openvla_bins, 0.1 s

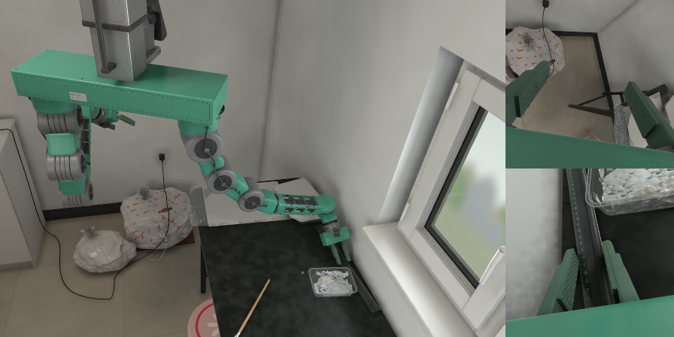R 374 384 1635, 30 94 -17, -94 26 -23, 33. L -600 -200 1847, 39 21 90, 92 -12 -37, 104. Base. Camera 1264, 8 -80 -59

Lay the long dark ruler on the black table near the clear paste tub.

128 128 128 128 128 128 51 128 128 128 128 128 128 255 128 128 128
